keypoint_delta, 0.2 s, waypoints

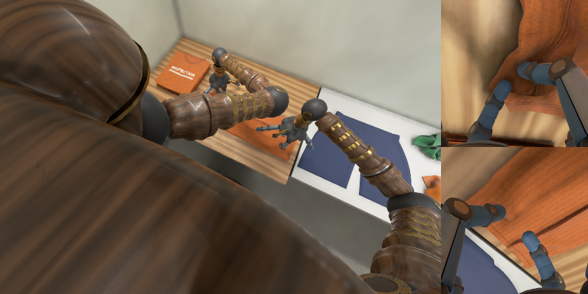R 340 748 309, -1 100 0, 37 0 93, 40, tips 0 -30 179, 145 0 158, 0 30 179, -146 0 157. L -7 834 681, 0 100 -1, 47 0 -88, 20, tips 0 20 179, 146 0 158, 0 -20 178, -146 0 157. Base. Head 38 70. Camera 1656, 0 94 33, 100 0 0

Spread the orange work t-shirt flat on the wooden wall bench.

R500500500498500496502500504t500500500i501500499m500500500r500500500 L497501502502499496497499503t500500501m500500500r500500500 B500500500
